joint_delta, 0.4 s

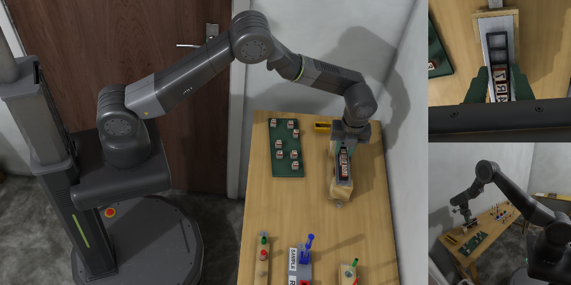R joints 11 64 51 0 65 -78, 709 -187 103, 0 0 -100, 92 -39 0, 31. Torso joints 508. Base. Camera 84 -934 1274, 16 60 -78, 96 -27 -1

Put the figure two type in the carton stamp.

R462418627507423534500 B500500500
